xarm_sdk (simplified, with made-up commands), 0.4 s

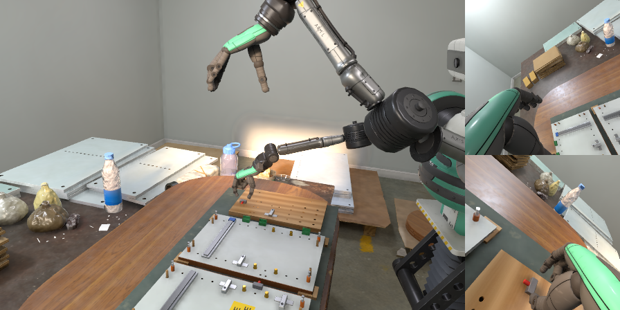R 642 -372 246, 1 -1 -100, 98 -19 1, 23, tips 15 21 124, 15 74 125, 6 44 74, -10 41 66, -21 39 59. L 598 142 768, 0 0 -100, -100 0 0, 96, tips 15 12 123, 21 -106 124, 4 -106 125, -13 -107 122, -28 -104 102. Base. Camera 484 937 884, 15 -93 -33, -99 -16 2
right.set_servo_cartesian([641.6, -371.6, 246.3, 179.5, 0.5, 79.2])
right.set_gripper_position(201)
right.move_thumb(14.9, 20.8, 124.1)
right.move_index(15.2, 73.5, 125.1)
right.move_middle(6.1, 43.5, 74.2)
right.move_ring(-10.1, 40.5, 66.0)
right.move_little(-21.1, 39.2, 59.3)
left.set_servo_cartesian([597.5, 142.3, 767.7, 179.8, 0.0, -89.9])
left.set_gripper_position(850)
left.move_thumb(15.1, 12.0, 123.1)
left.move_index(21.1, -105.7, 124.2)
left.move_middle(4.0, -106.2, 125.3)
left.move_ring(-12.5, -106.9, 121.5)
left.move_little(-28.1, -104.4, 102.2)
base.move(0.0, 0.0, 0.0)

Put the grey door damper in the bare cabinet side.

right.set_servo_cartesian([639.9, -371.1, 228.3, 179.5, 0.5, 79.2])
right.set_gripper_position(202)
right.move_thumb(15.0, 20.7, 124.1)
right.move_index(15.1, 73.6, 125.1)
right.move_middle(6.1, 43.5, 74.3)
right.move_ring(-10.2, 40.7, 66.2)
right.move_little(-20.5, 38.7, 59.0)
left.set_servo_cartesian([597.3, 142.5, 767.7, 179.8, 0.0, -89.9])
base.move(0.0, -0.1, 0.0)
